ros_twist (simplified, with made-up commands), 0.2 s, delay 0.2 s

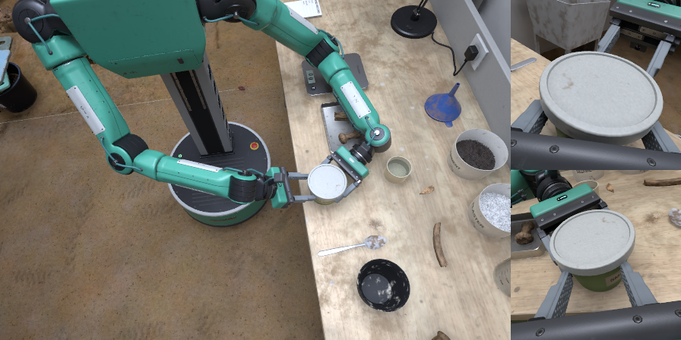R 473 387 67, -9 87 -48, 100 10 0, 60. L 469 446 44, 50 -80 -33, -85 -52 -1, 95. Camera 860 291 1010, -44 -5 -90, 9 99 -10

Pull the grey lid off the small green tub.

right_twist: {linear: {x: 0.002, y: 0.000, z: 0.012}, angular: {x: 0.00, y: 0.00, z: 0.00}}
right_gripper: {position: 0.060}
left_twist: {linear: {x: -0.003, y: -0.001, z: 0.001}, angular: {x: 0.00, y: 0.00, z: 0.00}}
left_gripper: {position: 0.082}
